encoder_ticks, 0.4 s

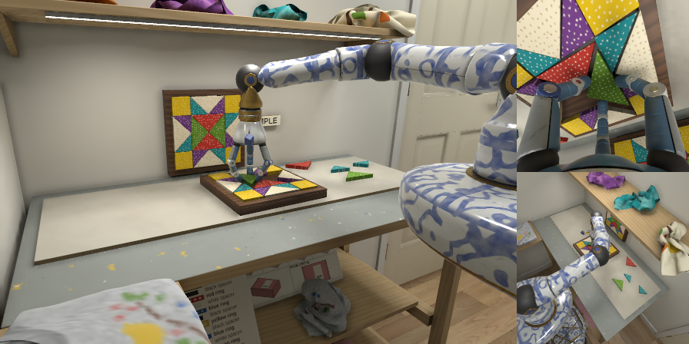R joints 6 83 77 72 -79 80 32, 568 273 55, 0 0 -100, 85 53 0, 42, tips 0 -28 147, 25 15 147, -25 14 147. Torso joints 544. Base. Camera -238 679 339, 84 -45 -29, -47 -88 2
2117,2994,2925,2868,1145,2957,2413,42,0,-28,147,25,15,147,-25,14,147,544,0,0,2048

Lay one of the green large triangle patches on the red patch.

2126,2990,2924,2904,1142,2950,2440,27,0,-25,146,20,11,145,-20,12,145,545,0,0,2048
